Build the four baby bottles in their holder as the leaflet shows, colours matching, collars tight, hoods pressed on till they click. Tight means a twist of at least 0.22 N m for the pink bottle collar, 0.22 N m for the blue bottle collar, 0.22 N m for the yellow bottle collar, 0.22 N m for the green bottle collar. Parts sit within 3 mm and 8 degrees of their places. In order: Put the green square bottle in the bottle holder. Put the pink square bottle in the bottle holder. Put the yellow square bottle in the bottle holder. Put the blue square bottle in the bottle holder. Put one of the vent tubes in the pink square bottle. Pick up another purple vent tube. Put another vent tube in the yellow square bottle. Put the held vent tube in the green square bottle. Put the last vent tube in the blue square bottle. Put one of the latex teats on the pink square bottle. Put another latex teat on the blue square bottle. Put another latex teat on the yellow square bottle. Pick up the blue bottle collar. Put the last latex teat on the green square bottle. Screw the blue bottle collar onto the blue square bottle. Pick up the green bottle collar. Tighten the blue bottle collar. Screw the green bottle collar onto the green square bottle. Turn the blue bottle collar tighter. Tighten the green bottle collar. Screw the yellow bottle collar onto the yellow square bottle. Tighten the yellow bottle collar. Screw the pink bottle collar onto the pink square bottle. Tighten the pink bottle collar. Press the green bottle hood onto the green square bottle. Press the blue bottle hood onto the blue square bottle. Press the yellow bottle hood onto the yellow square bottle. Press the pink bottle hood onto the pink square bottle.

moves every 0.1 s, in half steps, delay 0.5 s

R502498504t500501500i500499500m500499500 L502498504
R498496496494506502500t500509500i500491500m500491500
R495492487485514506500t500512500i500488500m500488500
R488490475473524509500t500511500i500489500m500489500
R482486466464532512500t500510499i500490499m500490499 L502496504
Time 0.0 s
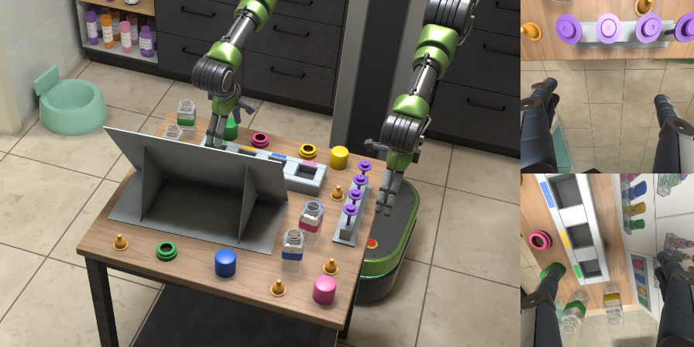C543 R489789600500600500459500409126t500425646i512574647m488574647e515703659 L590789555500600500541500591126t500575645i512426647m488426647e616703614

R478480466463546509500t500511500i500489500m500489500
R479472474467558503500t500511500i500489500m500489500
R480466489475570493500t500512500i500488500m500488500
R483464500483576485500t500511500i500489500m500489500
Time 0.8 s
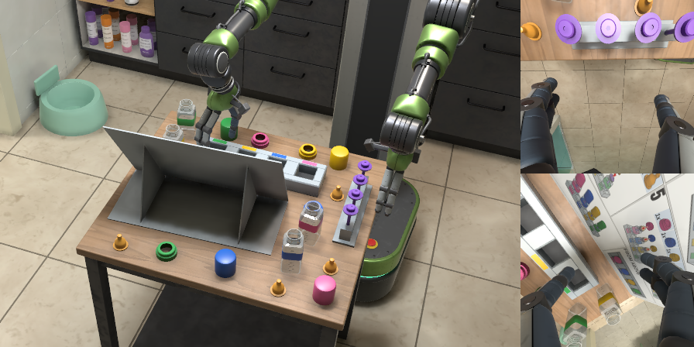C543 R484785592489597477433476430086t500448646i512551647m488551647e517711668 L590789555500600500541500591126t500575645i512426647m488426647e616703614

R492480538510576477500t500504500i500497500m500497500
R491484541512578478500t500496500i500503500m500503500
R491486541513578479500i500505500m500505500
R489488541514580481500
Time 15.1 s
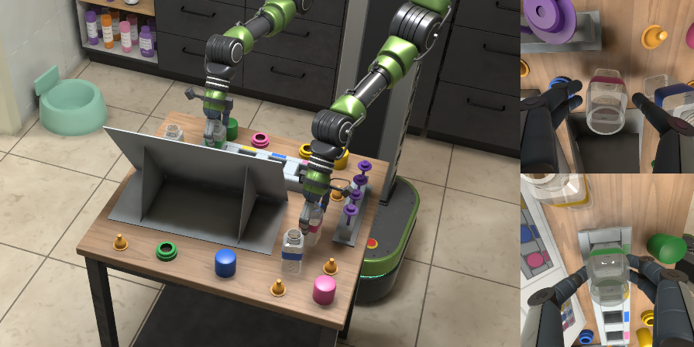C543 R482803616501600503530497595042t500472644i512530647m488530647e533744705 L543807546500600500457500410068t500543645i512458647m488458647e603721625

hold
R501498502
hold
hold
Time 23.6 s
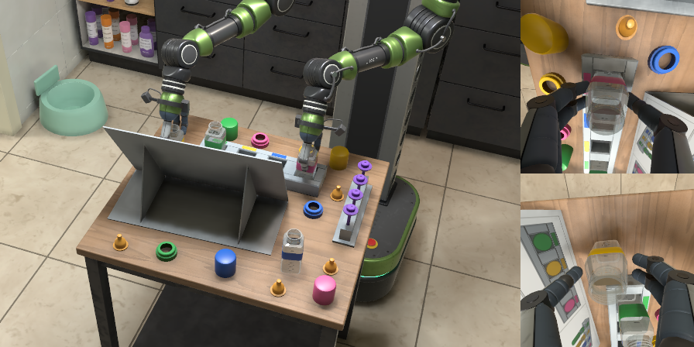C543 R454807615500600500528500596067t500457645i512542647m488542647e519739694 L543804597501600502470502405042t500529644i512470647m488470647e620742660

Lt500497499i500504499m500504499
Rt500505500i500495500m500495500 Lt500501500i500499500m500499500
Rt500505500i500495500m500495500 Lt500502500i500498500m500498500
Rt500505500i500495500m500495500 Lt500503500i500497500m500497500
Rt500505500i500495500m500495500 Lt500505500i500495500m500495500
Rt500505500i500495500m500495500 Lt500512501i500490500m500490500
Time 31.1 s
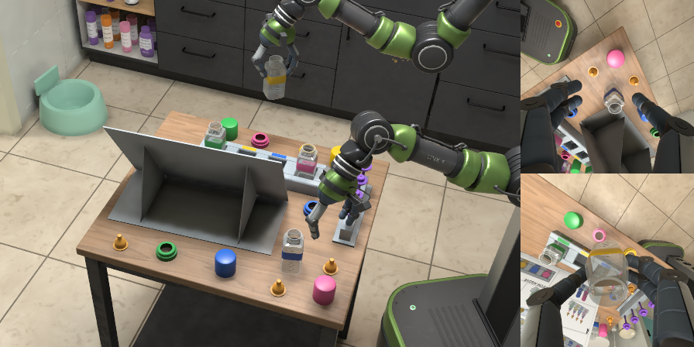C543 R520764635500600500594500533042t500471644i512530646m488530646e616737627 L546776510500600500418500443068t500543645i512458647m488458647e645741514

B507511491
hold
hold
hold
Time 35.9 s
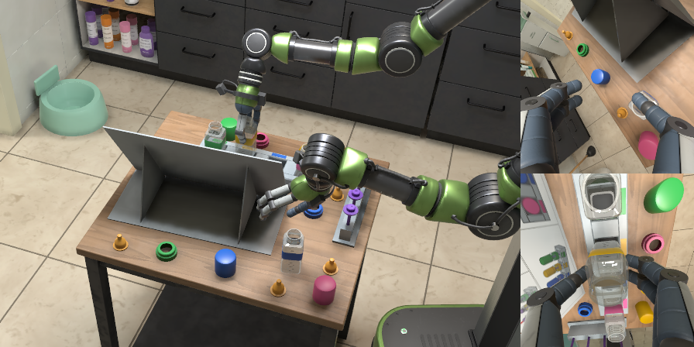C543 R503794609501600502531498595042t500471644i512530646m488530646e593727609 L521779523445583514577543548068t500543645i512458647m488458647e623740493

L522514498501444458500
L522514498499444460500
L520514498499446466500
L516518497498456474500
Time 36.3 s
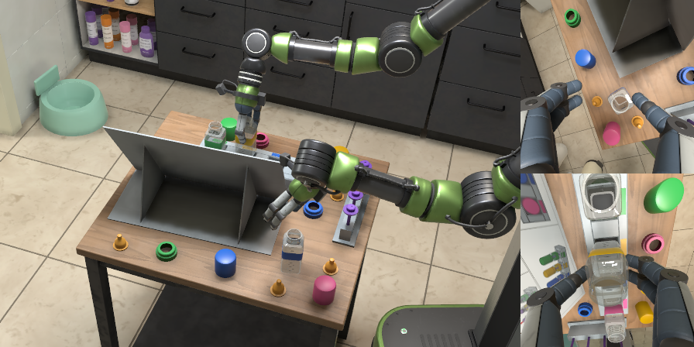C543 R503794609501600502531498595042t500471644i512530646m488530646e593727609 L525782524464593510564517575068t500543645i512458647m488458647e619739493

L512520497497468482500
L508514497497482490500
L504506498
hold
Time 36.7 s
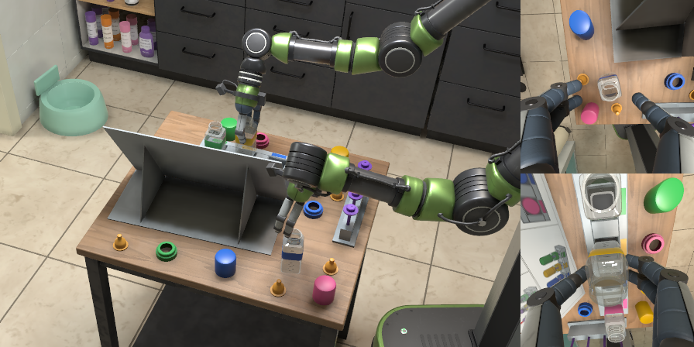C543 R503794609501600502531498595042t500471644i512530646m488530646e593727609 L529784524487599503538502593068t500543645i512458647m488458647e615737493

hold
hold
R502500500500498500500 L502504498502498500500
R502504500 L500508500502496500500
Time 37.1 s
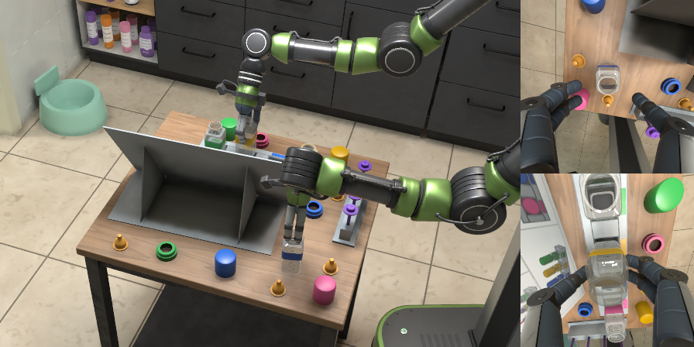C543 R503794609501600502531498595042t500471644i512530646m488530646e593727609 L531788523500600500517500599068t500543645i512458647m488458647e614737494

R502506502 L500512500500496500500
R502506502 L500512500500496502500
R502504502 L500512500500494502500
R504506500 L500514500
R504506500 L500514500500494500500
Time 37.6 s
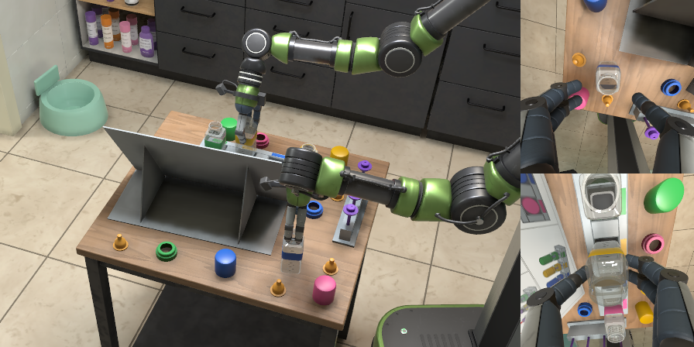C543 R503794609501600502531498595042t500471644i512530646m488530646e592727609 L531788523500600500515500599068t500543645i512458647m488458647e614737494

R502506500 L500514498
R502506500 L502512498
R502506498 L502512498
R504506498 L502512500
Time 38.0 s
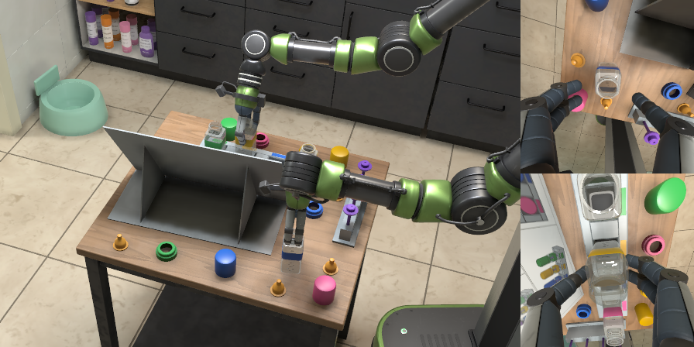C543 R503795610501600502530498595042t500471644i512530646m488530646e592726609 L531791524500600500512500599068t500543645i512458647m488458647e615737494

R502506498 L502512500
R502506498 L502512500
R502506500 L502512498
R502506498 L502512498
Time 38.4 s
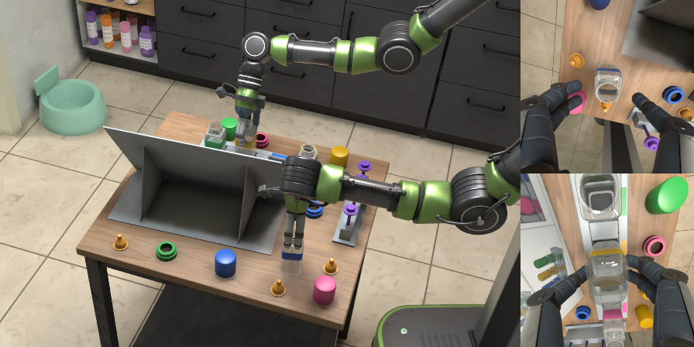C543 R503797610501600502530498595042t500471644i512530646m488530646e592726609 L531793524500600500510500599068t500543645i512458647m488458647e615737494

R504506498 L502512498
R504506498 L502514498
R502506498 L502514500
R502506500 L502512500
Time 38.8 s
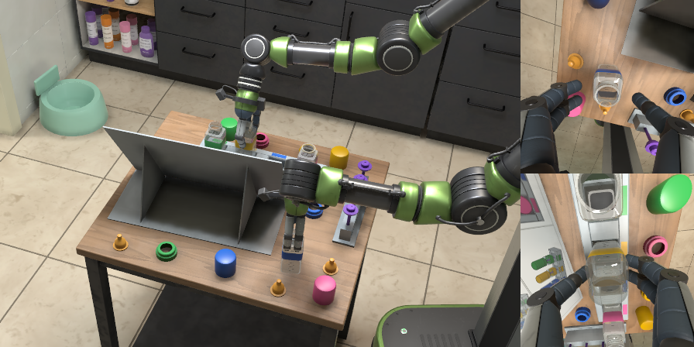C543 R503798610501600502531498595042t500471644i512530646m488530646e591726609 L531796524500600500510500599068t500543645i512458647m488458647e615737494

R502506500 L502512500
R502508500 L502512498
R502506498 L502514498
R502506498 L502512498
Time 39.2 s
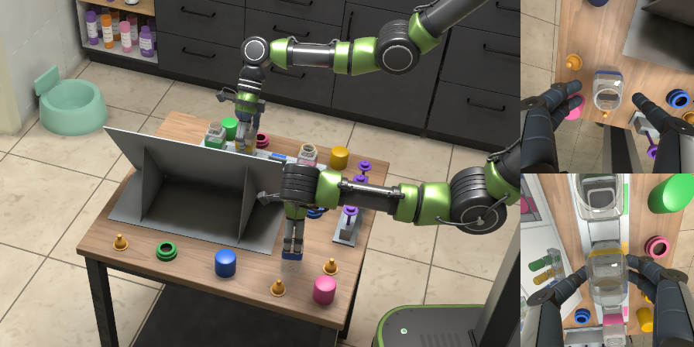C543 R503800610501600502530498595042t500471644i512530646m488530646e591726609 L531798524500600500510500599068t500543645i512458647m488458647e615737494

R504506498 L502512500
R504506498 L502512500
R502506500 L502512500
R502506500 L502512498
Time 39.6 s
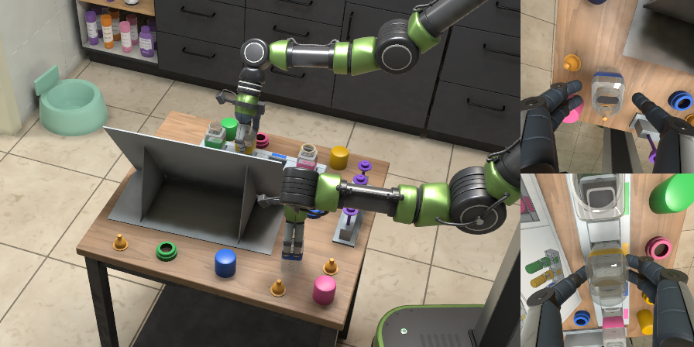C543 R503801610501600502530498595042t500471644i512530646m488530646e591725610 L531801524500600500510500599068t500543645i512458647m488458647e614737494

R502506500 L502512498
R502506498 L502514498
R502506498 L502512498
L502508500
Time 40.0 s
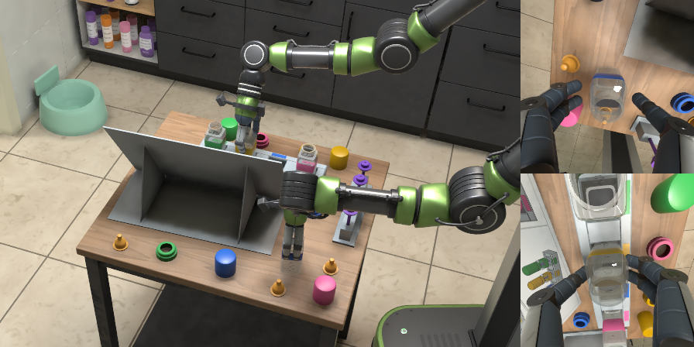C543 R503803610501600502530498595042t500471644i512530646m488530646e590725610 L531803524500600500510500599068t500543645i512458647m488458647e614737494

hold
L502502500
hold
hold
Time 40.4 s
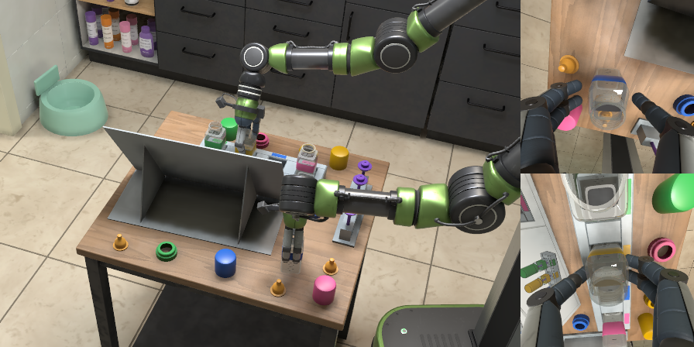C543 R503804610501600502531498595042t500471644i512530646m488530646e590724610 L531806524500600500510500599068t500543645i512458647m488458647e614737494

R502498498 L502498498
hold
hold
hold
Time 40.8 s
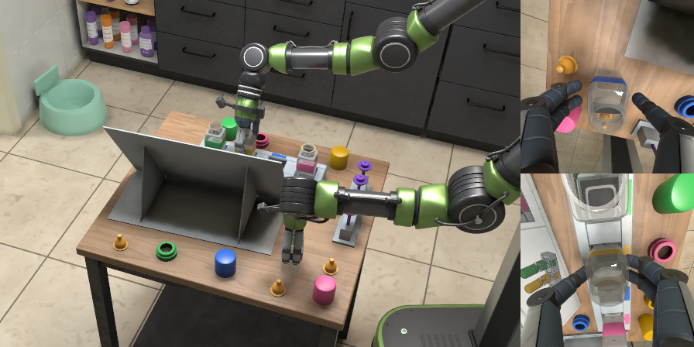C543 R502804610501600502530498595042t500471644i512530646m488530646e589724610 L531807524500600500510500599068t500543645i512458647m488458647e614737494

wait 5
Rt500513497i500488497m500488497 Lt500495500i500505500m500505500
Rt500501500i500499500m500499500
Rt500499500i500501500m500501500 Lt500495500i500505500m500505500
Rt500498500i500503500m500503500 Lt500495500i500505500m500505500
Rt500497500i500503500m500503500 Lt500495500i500505500m500505500
Rt500493500i500507500m500507500 Lt500495500i500505500m500505500
Rt500492500i500507500m500507500 Lt500495500i500505500m500505500
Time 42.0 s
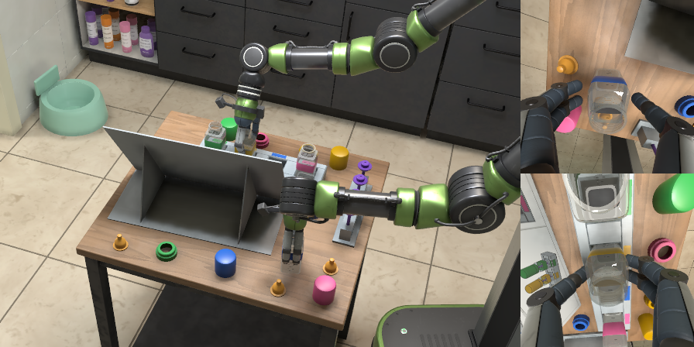C543 R502804610501600502530498595043t500470644i512530646m488530646e589724610 L531807524500600500510500599064t500541645i512460647m488460647e614737494

Rt500494501 Lt500495500i500505500m500505500
Lt500495500i500505500m500505500
Ri500501500m500501500 Lt500499500i500501500m500501500
Rt500499500 Lt500491498i500506499m500506499
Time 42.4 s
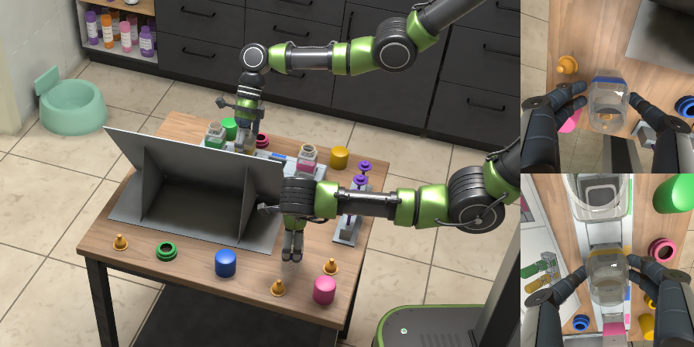C543 R502804610501600502530498595049t500467645i512533646m488533646e589724610 L531807524500600500510500599053t500535645i512466647m488466647e614737494

Lt500482495i500514497m500514497
Lt500475491i500520494m500520494
hold
R502486500 L502486498t500476492i500521494m500521494
R504462500 L502462498
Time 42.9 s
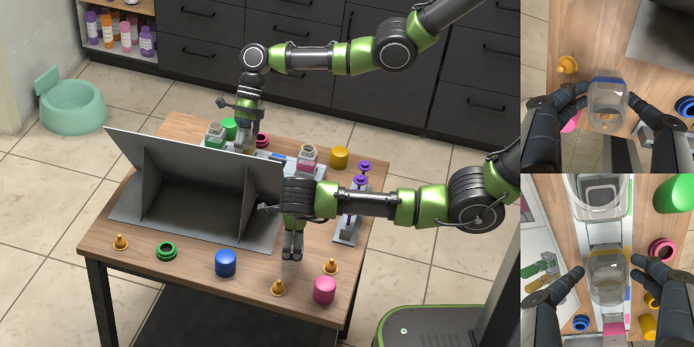C543 R502804610501600502530498595062t500460646i512539646m488539646e589724610 L531807524500600500510500599046t500532646i512469647m488469647e614737494

R506430498 L502428498500496500500
R508398495500504500500 L506396494500488500500
R522382482498508500500 L511374489500480500500
R545384461498516500500 L518364481500472500500
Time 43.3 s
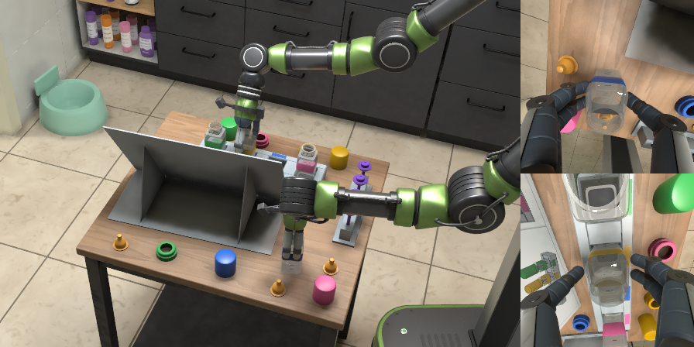C543 R502804610501600502530498595063t500459645i512539646m488539646e589724610 L531807524500600500510500599042t500529645i512470647m488470647e614737494

R571406441498522500500 L526362470500466500500
R588436427498522500500 L538368457500462500500
R588462425498518500500 L549386440500460498500
R575482436498512500500 L558410426500458498500
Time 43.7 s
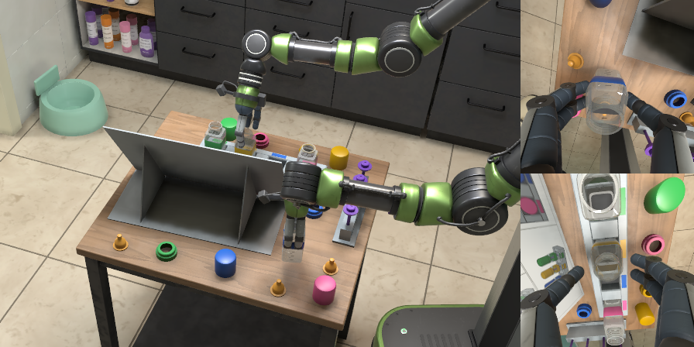C543 R503792610501600502532498595063t500459645i512539646m488539646e593727609 L531794523500600500506500600042t500529645i512470647m488470647e615738493

R552494454 L562440423500462498500
R528500474 L555466432500470498500
L540486451500480498500
L522494474498488500500
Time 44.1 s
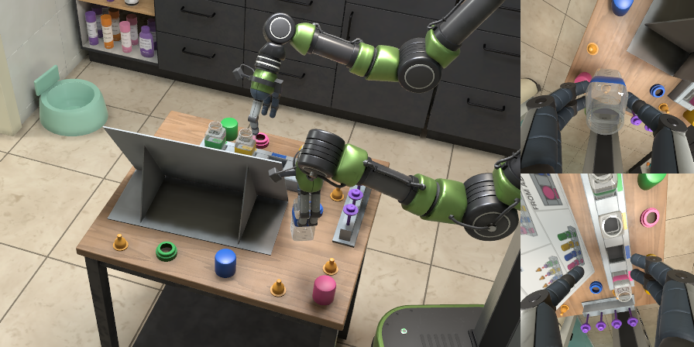C543 R514777600500600501542500591063t500459645i512539646m488539646e604735605 L535770518499600500486500599042t500529645i512470647m488470647e620740492

R502498500
hold
hold
hold
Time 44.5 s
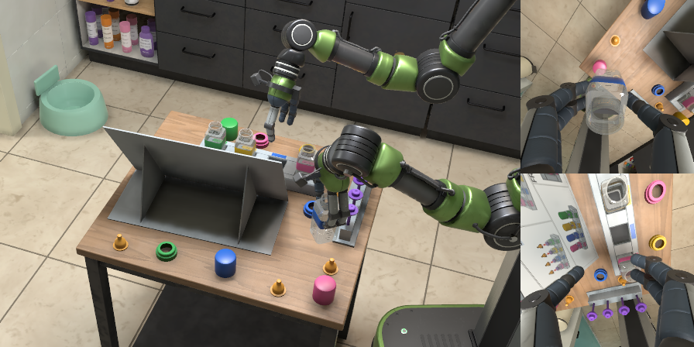C543 R523775592500600500546500589063t500459645i512539646m488539646e615739601 L545760505499600501466499594042t500529645i512470647m488470647e628742488

hold
L502500498
R502500500 B499493497
B498481490
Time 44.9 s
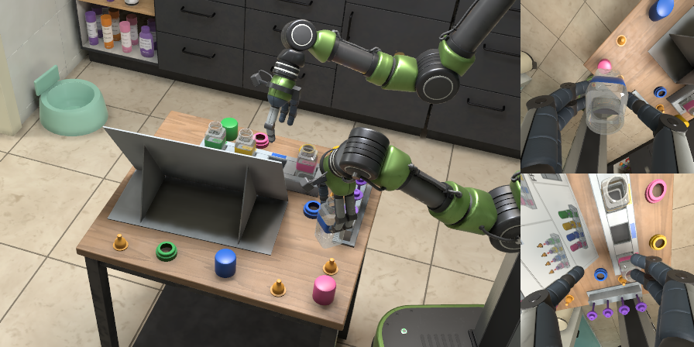C543 R523775592500600500546500589063t500459645i512539646m488539646e615739601 L547760503500600500462500593042t500529645i512470647m488470647e631743488

L504498506500500500500 B496466483
B494455478
B493447474
B493444473
L502498498 B493445474
B494453477
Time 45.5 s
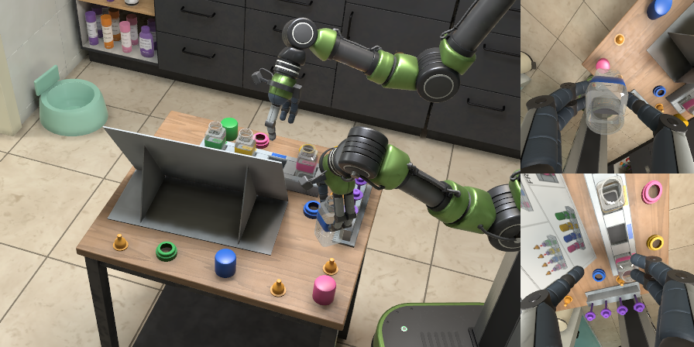C543 R523775596500600501547499588063t500459645i512539646m488539646e616739605 L546761506500600501463499593042t500529645i512470647m488470647e631743492

B496464481
B498477488
hold
hold
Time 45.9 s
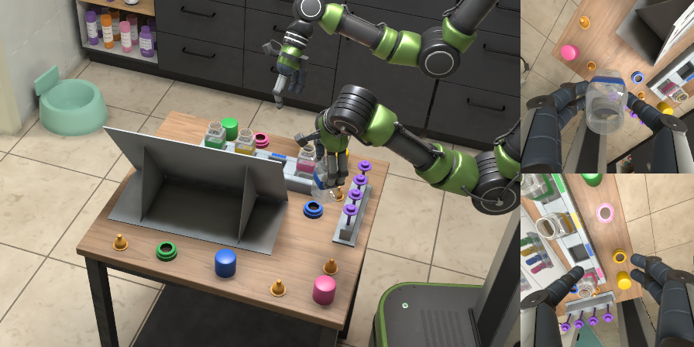C543 R530776631500600500553500585063t500459645i512539646m488539646e622739631 L546760540500600500470500595042t500529645i512470647m488470647e629743516

hold
hold
hold
hold
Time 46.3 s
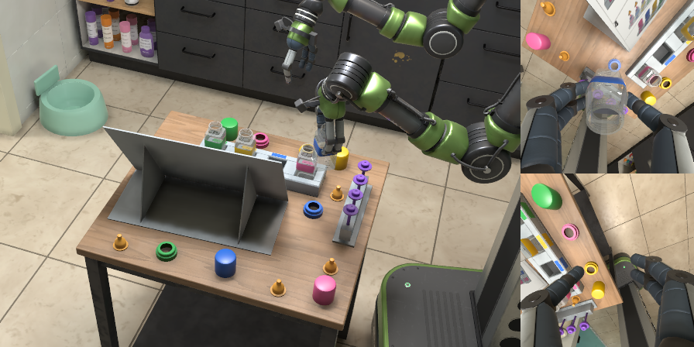C543 R536776655500600499558501581063t500459645i512539646m488539646e629739650 L548760564500600500476500597042t500529645i512470647m488470647e629743535

hold
hold
hold
L500500500500502500500
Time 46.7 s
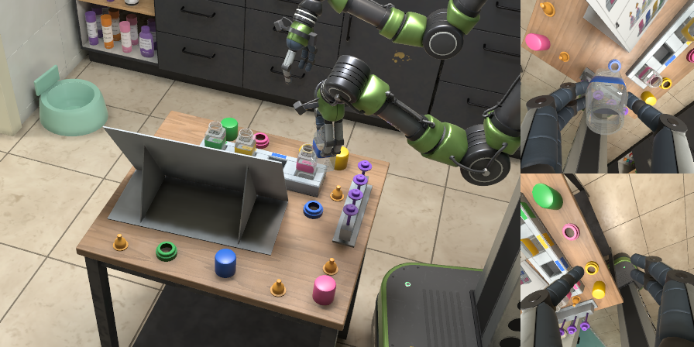C543 R536775653500600500558500581063t500459645i512539646m488539646e629739650 L547760562500600500476500597042t500529645i512470647m488470647e629743535

L487500523500508500500
L469500552500518500500
L449504587500528500500
L435514610498538500500
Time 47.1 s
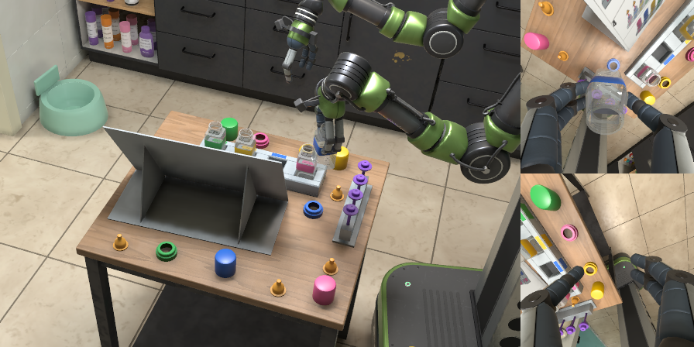C543 R536776655500600500558500581063t500459645i512539646m488539646e629739650 L547760563500600500476500597042t500529645i512470647m488470647e629743536

L428528623498544500500
L426542623498546500500
L433566615500544500500
L442588602500540502500
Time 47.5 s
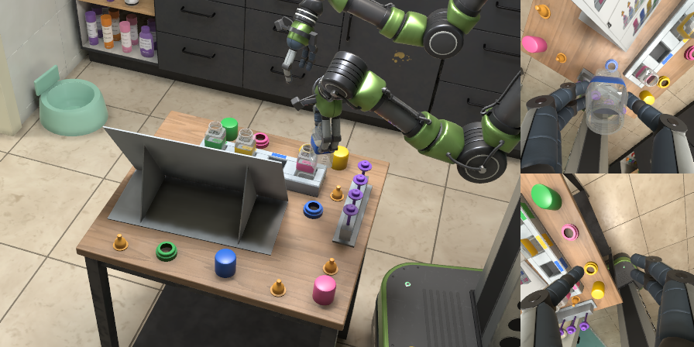C543 R536775654500600500558500581063t500459645i512539646m488539646e629739650 L545760566500600500480500598042t500529645i512470647m488470647e626742537

L457608577500534502500
L471616552500528502500
L484606527500520502500
L495586510502512502500
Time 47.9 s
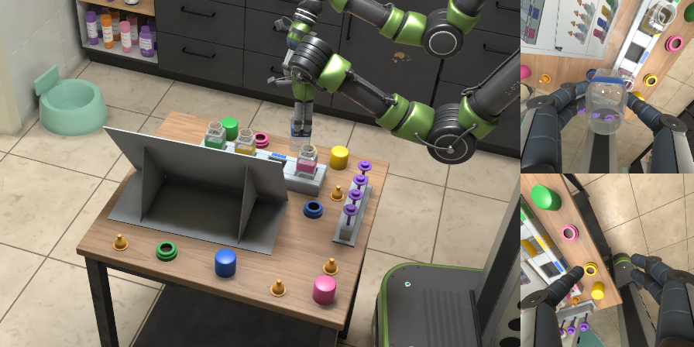C543 R536776655500600500558500581063t500459645i512539646m488539646e629739650 L533765586500600498504502600042t500529645i512470647m488470647e611736545

L500552502
hold
hold
L502500498500500502500
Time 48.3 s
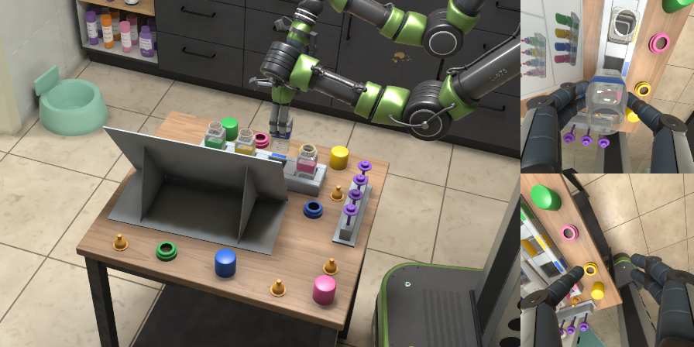C543 R536776655500600500558500581063t500459645i512539646m488539646e629739650 L524782601500600497525502597042t500529645i512470647m488470647e600728553

hold
L502500498t500477493i500522493m500522493
L502502500
L500506500
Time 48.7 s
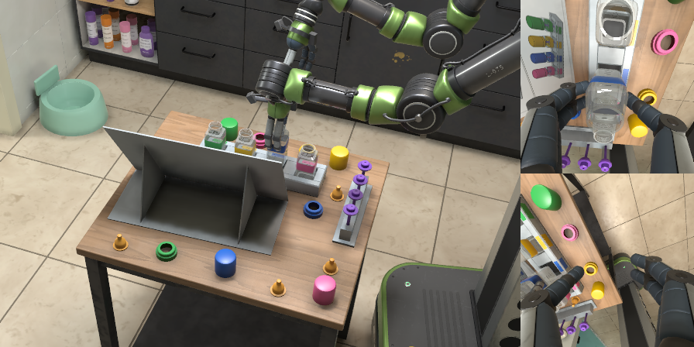C543 R536776655500600500558500581063t500459645i512539646m488539646e629739650 L523793603500600498531502595042t500529645i512470647m488470647e597726555

L498510502
L498510502
L500512502
L502512500
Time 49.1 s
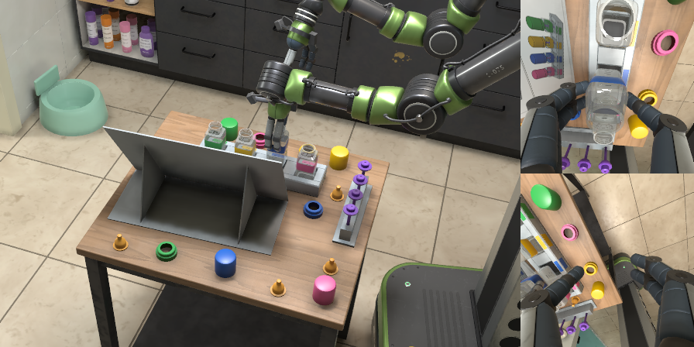C543 R536776655500600500558500581063t500459645i512539646m488539646e629739650 L523794603499600498531502595042t500529645i512470647m488470647e597726555

L502512500
L502512498
L502512498
L502512498
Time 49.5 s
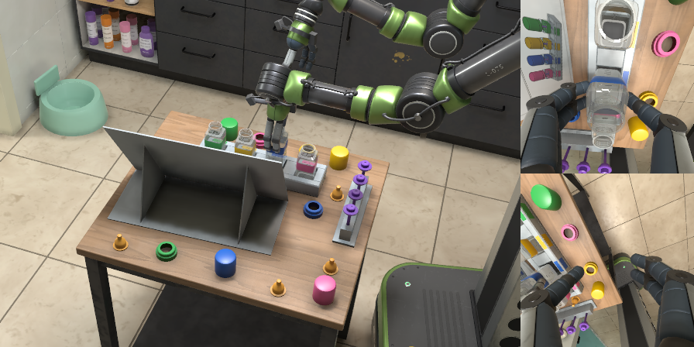C543 R536776655500600500558500581063t500459645i512539646m488539646e629739650 L522795603499600498531502595042t500529645i512470646m488471646e597725555

L502512498
L502512498
L502512498
L502512498
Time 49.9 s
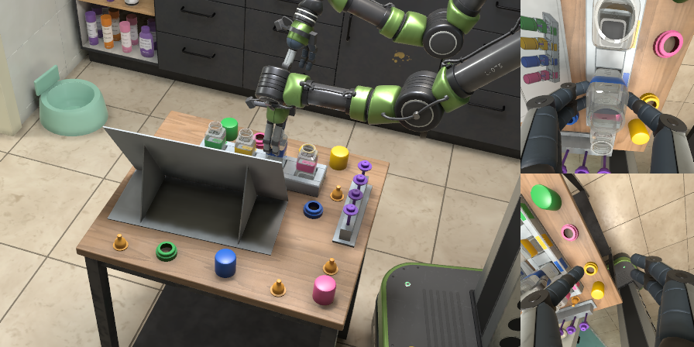C543 R536776655500600500558500581063t500459645i512539646m488539646e629739650 L522798604499600498531502595042t500529645i512470646m488471646e596724555

L502512498
L502514498
L502512498
L502512498
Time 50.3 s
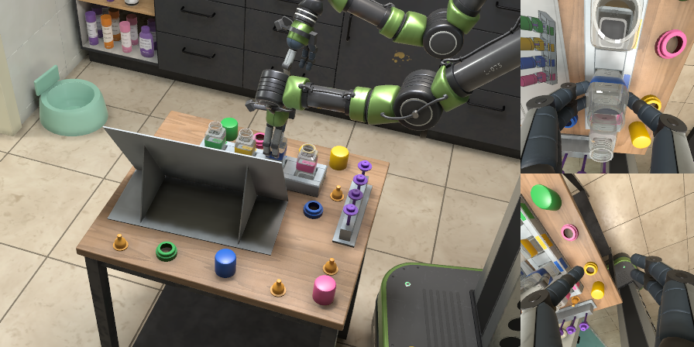C543 R536776655500600500558500581063t500459645i512539646m488539646e629739650 L522800604499600498531502595042t500529645i512470646m488471646e595724556

L502510500
hold
hold
hold
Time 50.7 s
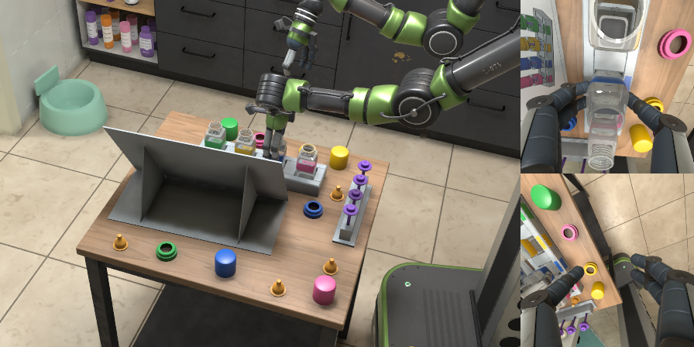C543 R536776655500600500558500581063t500459645i512539646m488539646e629739650 L522803604499600498531502595042t500529645i512470646m488471646e594723556

hold
L502498500
hold
hold
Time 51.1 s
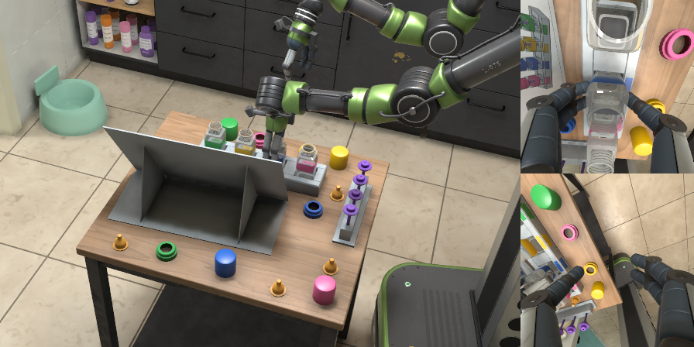C543 R536776654500600500558500581063t500459645i512539646m488539646e629739650 L522804604499600498531502595042t500529645i512470646m488471646e594722556

L502500498
L502498498
hold
hold
hold
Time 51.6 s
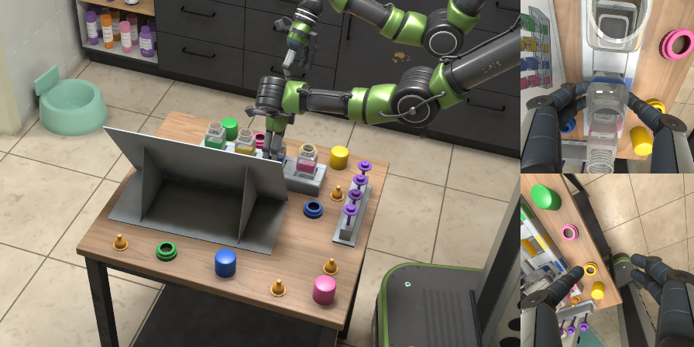C543 R536776654500600500558500581063t500459645i512539646m488539646e629739650 L522804604499600498531502595042t500529645i512470646m488471646e594722556

L504502500500502500500t500482495i500516496m500516496
L504504500t500494499i500505499m500506499
Lt500501500i500499500m500499500
Lt500502500i500498500m500498500
Lt500503500i500497500m500497500
L504494500t500504500i500497500m500496500
L504472500t500509500i500492500m500492500
L504444498500498500500i500494500m500494500
